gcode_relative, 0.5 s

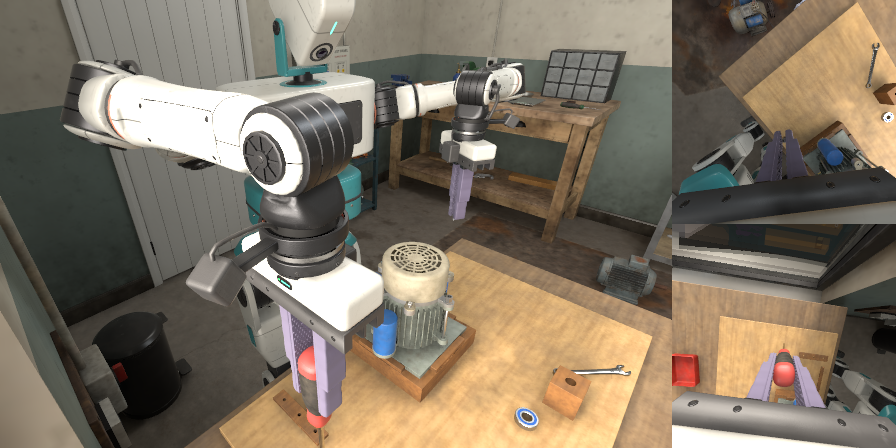R 583 -299 260, 0 0 -100, -98 -18 0, 29. L 351 207 212, 1 -1 -100, 94 -34 1, 8. Base. Camera 808 -420 597, -73 49 -49, 57 82 -2

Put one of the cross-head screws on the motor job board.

T1 G91 G1 X0.0 Y0.0 Z0.0 A0.0 B0.0 C0.0 S0.3
T2 G91 G1 X-27.1 Y28.6 Z-106.2 A0.0 B0.0 C0.0 S0.0
